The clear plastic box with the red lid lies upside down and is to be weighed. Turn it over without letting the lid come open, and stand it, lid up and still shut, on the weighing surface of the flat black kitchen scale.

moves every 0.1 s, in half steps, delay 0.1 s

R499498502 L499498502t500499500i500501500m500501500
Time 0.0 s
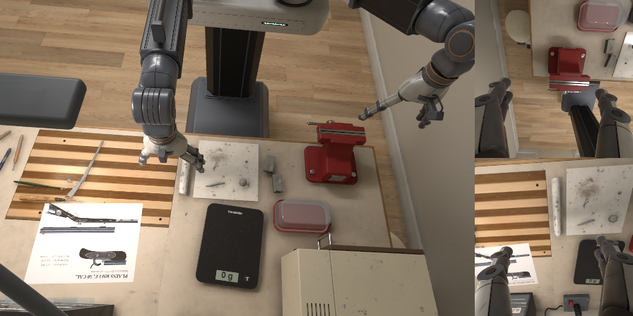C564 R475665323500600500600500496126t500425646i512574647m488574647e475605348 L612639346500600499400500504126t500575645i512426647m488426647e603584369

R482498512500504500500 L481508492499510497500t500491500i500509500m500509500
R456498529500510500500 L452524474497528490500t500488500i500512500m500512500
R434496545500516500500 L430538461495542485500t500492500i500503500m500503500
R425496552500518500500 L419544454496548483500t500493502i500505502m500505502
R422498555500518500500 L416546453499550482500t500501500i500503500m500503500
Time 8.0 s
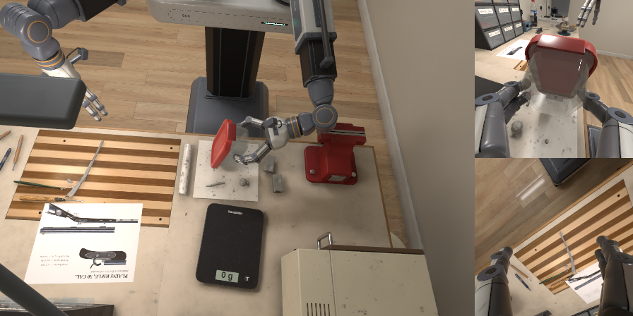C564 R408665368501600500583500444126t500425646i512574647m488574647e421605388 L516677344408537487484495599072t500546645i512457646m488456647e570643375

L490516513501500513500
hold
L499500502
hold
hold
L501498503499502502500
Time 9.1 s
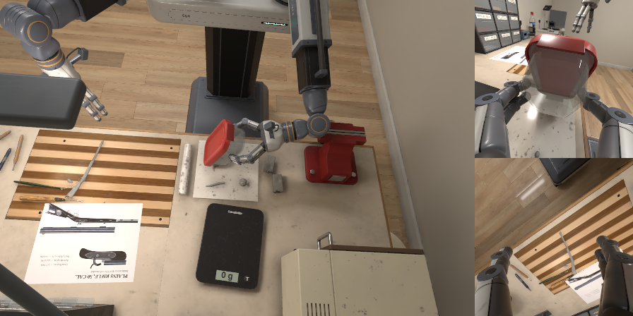C564 R408665368501600500583500444126t500425646i512574647m488574647e421605388 L514681346405528488486493599072t500546645i512457646m488456647e570654377

L499504502
L499504502
L501502503
L501502503
L501504503
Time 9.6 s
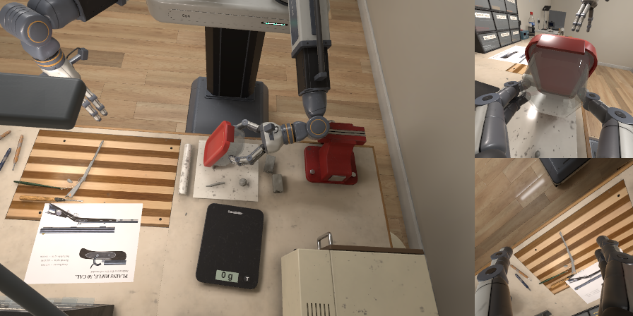C564 R408665368501600500583500444126t500425646i512574647m488574647e421605388 L514683346405528489486493599072t500546645i512457646m488456647e570655376

L500504500
L500502500
L502502501
L501498503
hold
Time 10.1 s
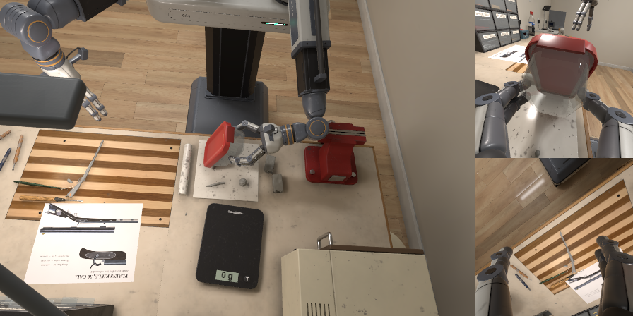C564 R408665368501600500583500444126t500425646i512574647m488574647e421605388 L514684346405528489486493599072t500546645i512457646m488456647e570656376

hold
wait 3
L502496501t500486499i500511499m500512499
Lt500494500i500505500m500505500
L502498501t500501500i500499500m500499500
Lt500502500i500498500m500498500
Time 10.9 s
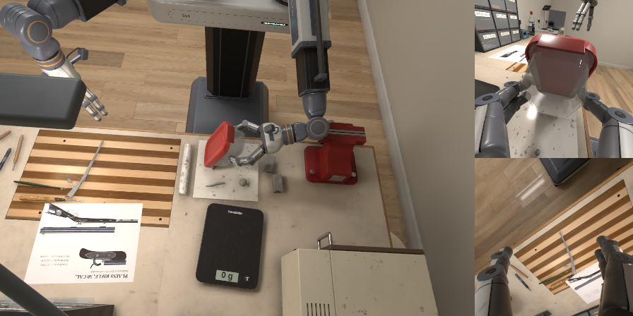C564 R408665368501600500583500444126t500425646i512574647m488574647e421605388 L515684346405528489486494599073t500546646i512457647m488456647e571656376

Lt500502500i500497500m500497500
L506494502501500498500t500503500i500496500m500496500
L526480504500500483500t500509500i500490500m500491500
L545462505498500467500t500517500i500483500m500484500
L545446505497502454500t500517500i500482500m500481500
L533438503498502445500t500512500i500485500
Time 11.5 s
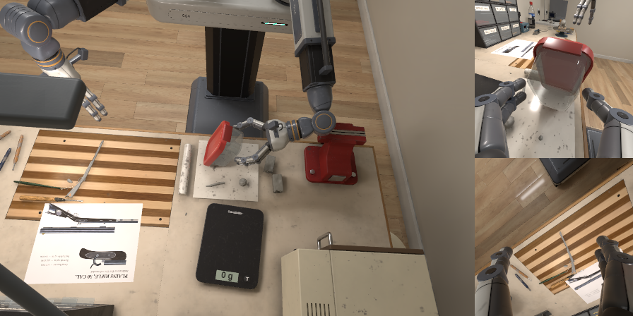C564 R408665368501600500583500444126t500425646i512574647m488574647e421605388 L520680347409539489486495599094t500557646i512446647m488445647e573648377

L516434498500502442500t500508500
L500432496500502442500
L484440496500504442500m500499500
L471452497501504440500t500499500
L459464501501504440500t500499500
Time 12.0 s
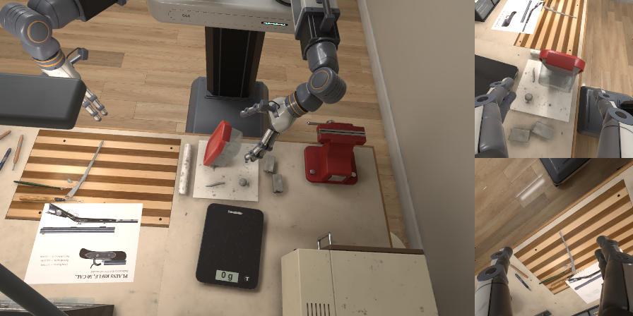C564 R408665368500600500583500444126t500425646i512574647m488574647e422605388 L524665346440580490488503599123t500571646i512431647m488431647e560616378

L448472500501504440500
L443478503501506440500
L441484502503506441500
L445496503503506441500
L447510502504504441500
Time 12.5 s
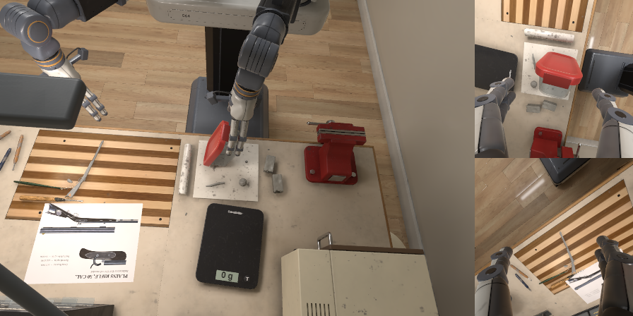C564 R408665368500600500583500444126t500425646i512574647m488574647e422605388 L511659346490599493495507600122t500570646i512431647m488431647e526601374

L450528501505504439500
L454540501505506439500
L458546502505506446500
L464542503506504453500
L475532503505502465500
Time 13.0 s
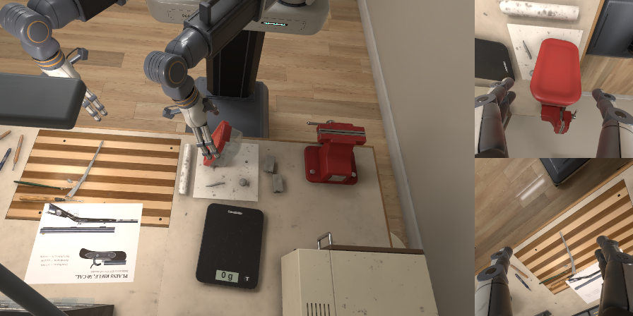C564 R408665368500600500583500444126t500425646i512574647m488574647e422605388 L499667347543590496503503600122t500570646i512431647m488431647e488612370

L484520502503502477500
L495508502
L499500502499500497500
hold
hold
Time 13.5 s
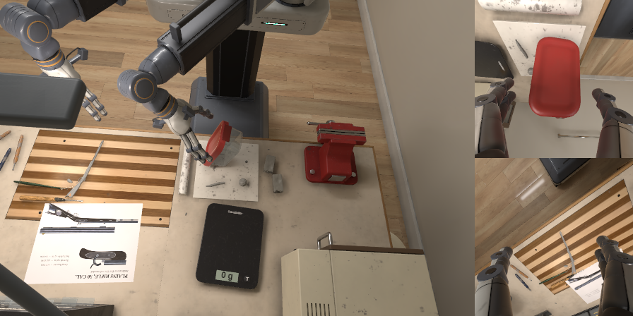C564 R408665368501600500583500444126t500425646i512574647m488574647e421605388 L495672347559581497504500600122t500570646i512431647m488431647e476621368

L509506506502508501500t500496500i500504500m500504500
L515514510502514501500m500505500
L522524509500512500500t500496500i500504500
L526530506500508500500t500497500i500504500m500503500
L528532501
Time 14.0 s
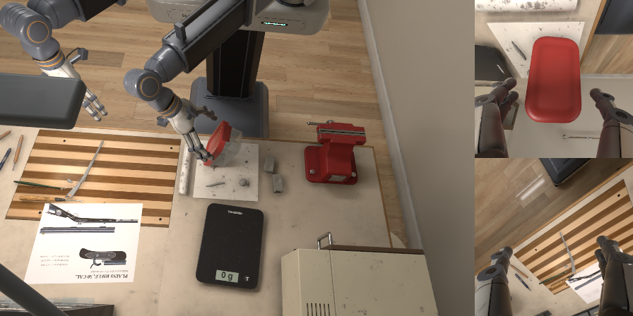C564 R408665368501600500583500444126t500425646i512574647m488574647e421605388 L498675348559581494511500599114t500566646i512435647m488436647e478624371

L527532498500502500500t500500501i500501500m500502500
L520524499t500495501i500504501m500506501
L513514501t500499500i500501500m500501500
L506506500t500494501i500505501m500505501
Lt500502499i500498499m500497499
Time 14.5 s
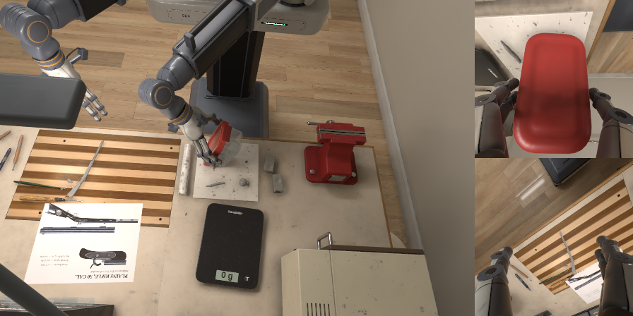C564 R408665368501600500583500444126t500425646i512574647m488574647e421605388 L503683348559581493513499599105t500562647i512439647m488440647e483630372

hold
L501496503
Lt500497499i500503500m500503500
Lt500487499i500512500m500512500
Lm500512500
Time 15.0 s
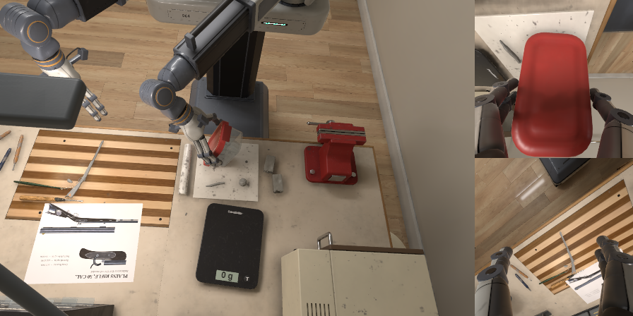C564 R408665368501600500583500444126t500425646i512574647m488574647e421605388 L503683348559581493513499599105t500561646i512440647m488440647e484630372

Lt500498500i500499500m500500501
Lt500499501i500502501m500499501
Lt500494501i500506501m500503501
L503494499499500502500t500491501i500508501m500507500
L511476489491494507500
L519458480480486511500t500489500i500511500m500507500
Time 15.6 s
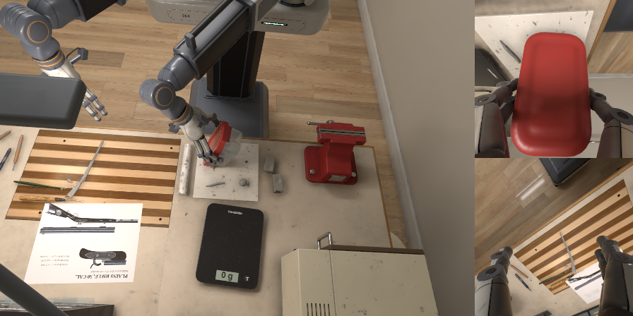C564 R408665368501600500583500444126t500425646i512574647m488574647e421605388 L503683347558581493513500599092t500554646i512444647m488448648e484630372

L527454470474480515500m500506500
L531460461471476518500i500512500
L533470455468472521500
L533480455467470523500
L533488455468470526500
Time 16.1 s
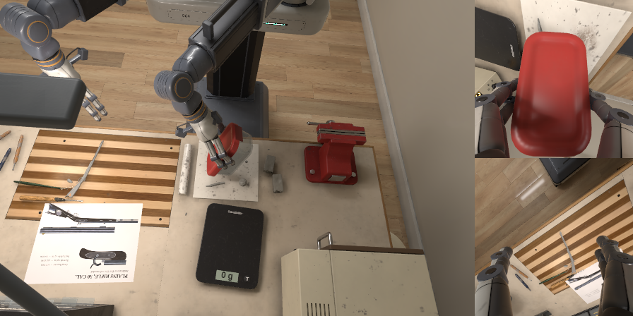C564 R408665368501600500583500444126t500425646i512574647m488574647e421605388 L510673338548586483492523597090t500554646i512444647m488449647e495620369

L530494454470470527500
L526498452472470527500
L524500451472470527500
L521502453473470530500
L518506451475470531500
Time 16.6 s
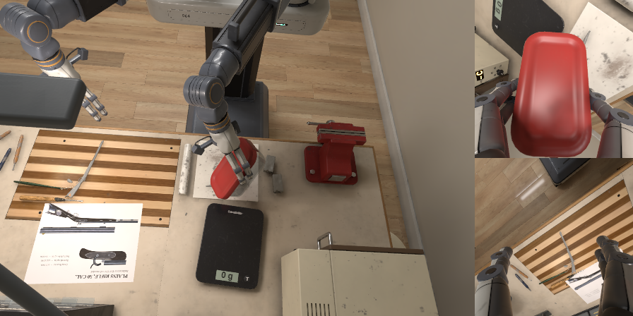C564 R408665368501600500583500444126t500425646i512574647m488574647e421605388 L517673325533590471458541581090t500554646i512444647m488449647e508617365

L513508451475468531500
L510510450476468531500
L508514449478470532500
L504516448479470535500
L501518449479470535500
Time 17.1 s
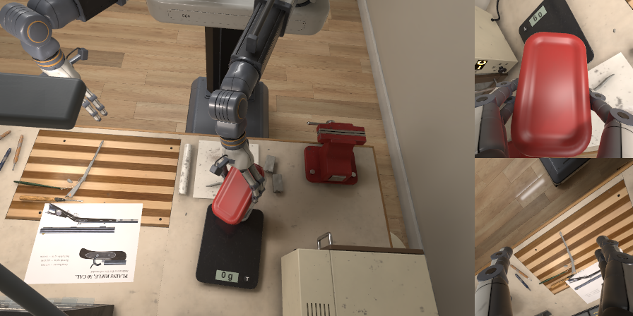C564 R408665368501600500583500444126t500425646i512574647m488574647e421605388 L519676310516590459426539555090t500554646i512444647m488449647e519620359

L498520447481470536500
L496522446483470536500
L495526448485472537500
L495528453486474535500
L494526457487478532500
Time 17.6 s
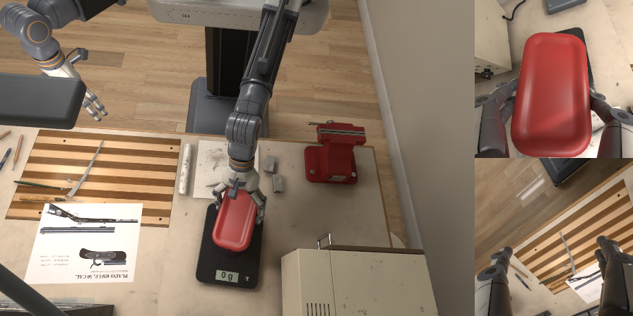C564 R408665368501600500583500444126t500425646i512574647m488574647e421605388 L518682295500585448405516526090t500554646i512444647m488449647e526628352

L495518470491484522500
L499510482494490515500
L499502493
L500498500499498502500
hold
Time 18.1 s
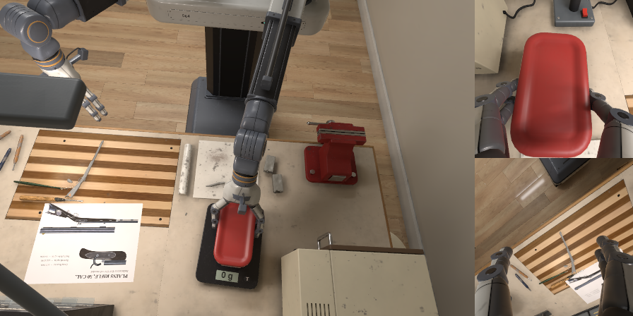C564 R408665368501600500583500444126t500425646i512574647m488574647e421605388 L517687288492581442401500513090t500554646i512444647m488449647e528634347

hold
L501498503
L501502503
L501504503
L502504501499500502500
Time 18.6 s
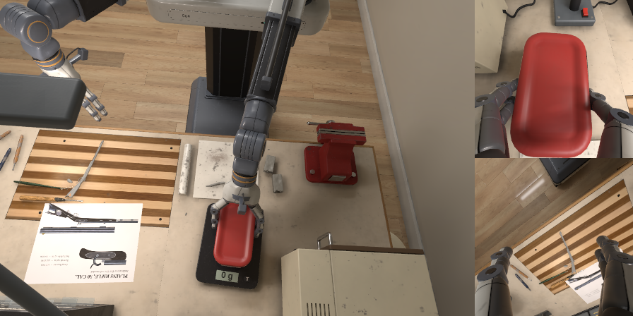C564 R408665368501600500583500444126t500425646i512574647m488574647e421605388 L517688288492581442401500512090t500554646i512444647m488449647e528634348

L502504501
L502504501501500503500
L499502502
L499502502
L501502503
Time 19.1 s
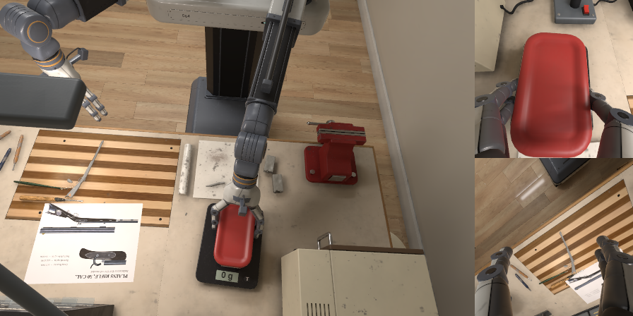C564 R408665368501600500583500444126t500425646i512574647m488574647e421605388 L517690288491581442401498512090t500554646i512444647m488449647e529636347

L501502503
L501502503
L501502503
L501504503
L501504503
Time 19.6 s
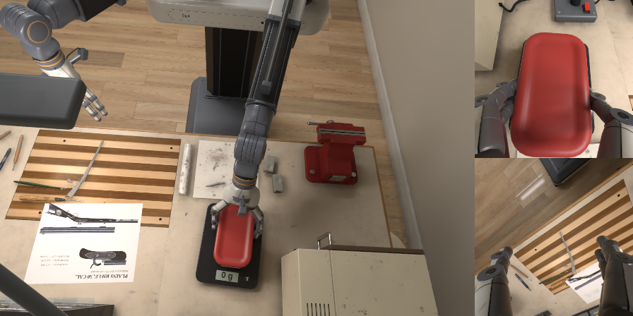C564 R408665368501600500583500444126t500425646i512574647m488574647e421605388 L517691288491581442401498512090t500554646i512444647m488449647e529637347

L501496503
hold
hold
hold
hold
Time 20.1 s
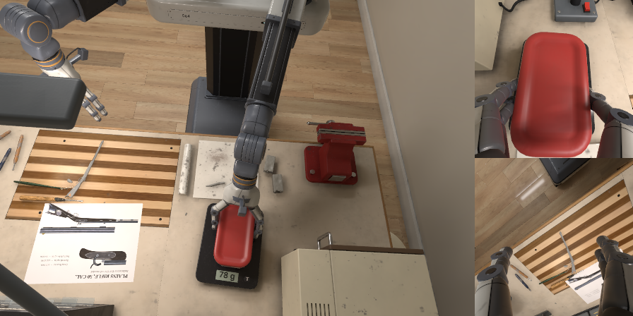C564 R408665368501600500583500444126t500425646i512574647m488574647e421605388 L517691288491581442401498512090t500554646i512444646m488450647e529637347

hold
Li500511501
L500498500t500495500i500505500m500502500
Lt500501500i500499500m500499500
Lt500502500i500498500m500498500
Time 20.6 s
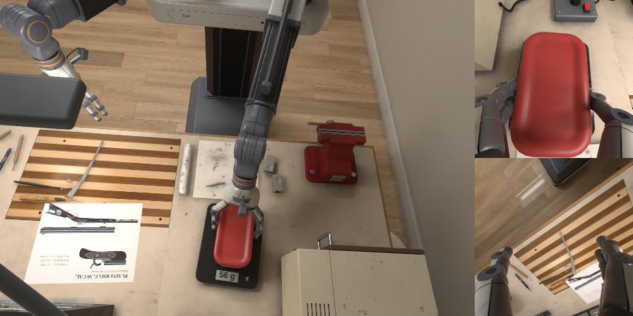C564 R408665368501600500583500444126t500425646i512574647m488574647e421605388 L517691288491581442401498512091t500554645i512444646m488449647e529637347

Lt500503500i500497500m500497500
Lt500504500i500497500m500496500
Lt500508500i500492500m500490500
Lt500510500i500492500m500488500
Li500495500
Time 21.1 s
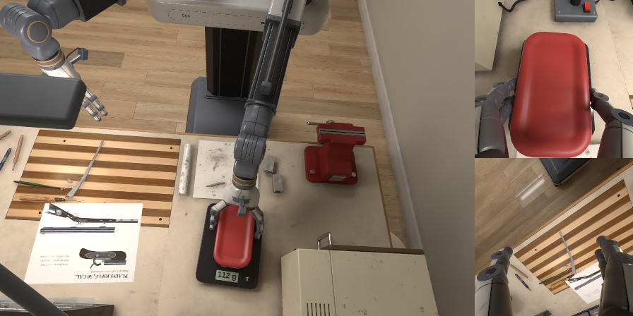C564 R408665368501600500583500444126t500425646i512574647m488574647e421605388 L517692288491581442401498512105t500561646i512437647m488441647e529637347

hold
hold
hold
L501496503
L504482512
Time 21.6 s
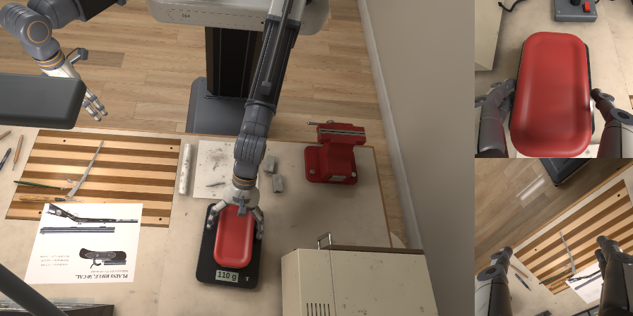C564 R408665368501600500583500444126t500425646i512574647m488574647e421605388 L517692288491581442401498512116t500567645i512434646m488435647e529637347

L505462526
L506440537
L505424541
L506418539
L506418533
